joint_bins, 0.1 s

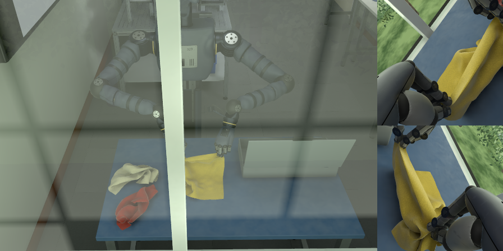R joints 72 31 -90 99 55 -50 31, 534 -8 132, 0 0 -100, 69 72 0, 0, tips 15 41 124, 26 46 124, 6 49 125, -10 43 56, -22 42 51. L joints 53 53 -70 113 44 -59 40, 522 174 133, 0 0 -100, -92 39 0, 0, tips 15 -37 125, 24 -47 125, 5 -45 124, -10 -43 56, -22 -42 51. Torso joints 762. Base. Camera 1815 107 1272, -80 -4 -60, -4 100 -2

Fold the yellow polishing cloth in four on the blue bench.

123 131 126 134 121 130 130 1 128 128 128 128 128 128 128 128 128 128 128 128 128 128 128 122 131 127 133 120 130 133 0 128 128 128 128 128 128 128 128 128 128 128 128 128 128 128 128 128 128 128
